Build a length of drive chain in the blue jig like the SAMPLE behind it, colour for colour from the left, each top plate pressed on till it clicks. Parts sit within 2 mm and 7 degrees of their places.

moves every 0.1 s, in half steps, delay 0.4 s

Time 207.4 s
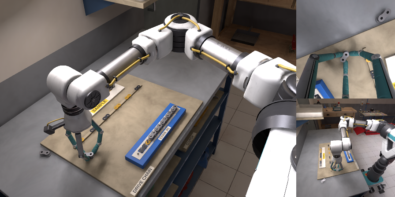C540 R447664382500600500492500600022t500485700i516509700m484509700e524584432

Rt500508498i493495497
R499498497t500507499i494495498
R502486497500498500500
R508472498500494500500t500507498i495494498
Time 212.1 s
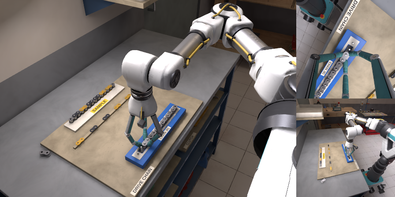C540 R494658388501600500415501552018t500486700i514508700m486508700e562584449

Rt500490500i508505500m492504500
Rt500486500i512507500m488506500
Rt500486499i512507500m488507500
Rt500497499i509505500m491505500
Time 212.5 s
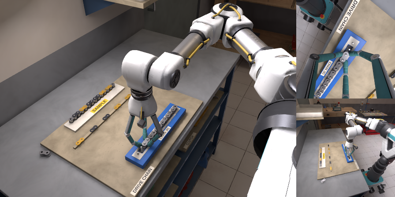C540 R494658388500600500415501552021t500484700i515508700m485509700e562584449

Rt500502500i505503500m495503500
Rm503499500
Rt500502500i501501500m505497500
Rt500501500i496498500m506497500
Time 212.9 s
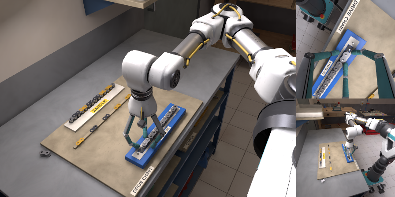C540 R494658388501600499415501552045t500470700i525514699m475514699e562584449

Ri494497500
hold
hold
Ri497497500
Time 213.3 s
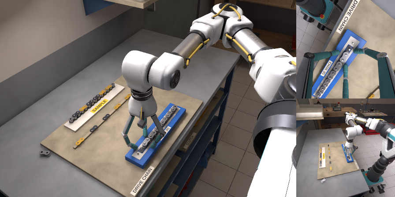C540 R494659388501600499415501552048t500472700i529517699m474515699e562584449

R501492496i497497500
R501480496
R499470497500498500500i497496500
R497462498500496500500i499499500
R488466496500488500500i501501500
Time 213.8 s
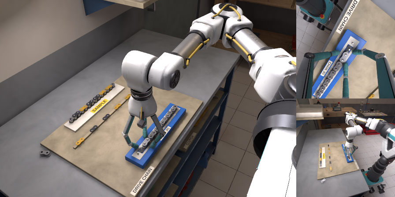C540 R494659388500600499415501552043t500473700i525515700m477514699e562584449

R471476497500476500500
R455488495500464500500
R436494495500456500500e452498489
R426496495500452500500e444496483
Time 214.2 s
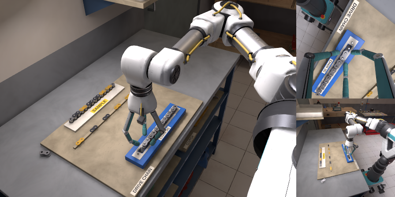C540 R494654388500600499414501551040t500473700i522512700m477514699e562582449

R419498495502448501500
R419496495502448501500
R419500495502448501500
R419500495500448500500
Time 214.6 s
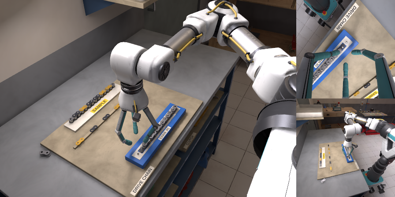C540 R487653388501600499406501533041t500473700i523513700m477514699e557581448

R419498495499448502500
R419496495501448503500
R419496495501448503500
R419498495502448501500
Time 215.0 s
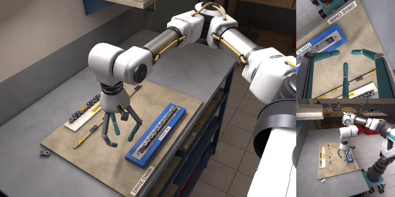C540 R473652388501600500400501506041t500473700i523513700m477514699e546580444

R417498494502448501500
R417498494502448501500
R417498494499448502500
R419498495499448502500e444502461
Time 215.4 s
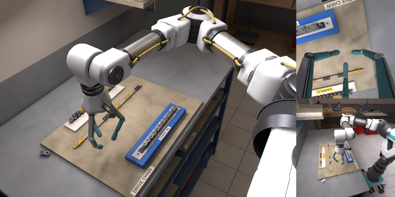C540 R460652387501600500403501477041t500473700i523513700m477514699e537582440

R419498495501448503500
R419498495502448501500
R419496495502448501500
R419498495502448501500
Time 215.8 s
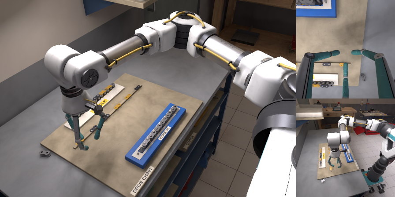C540 R447652387501600500413501450041t500473700i523513700m477514699e527583434

R419498495501448503500
R419502495501448503500
R419510495502448501500
R421526494502446501500
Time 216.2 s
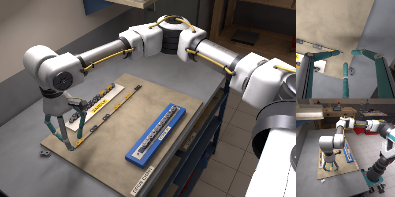C540 R434652387501600500431500428041t500473700i523513700m477514699e518583427

R421542494502446501500
R432550497502452501500
R447544495502460501500
R466530496501472503500
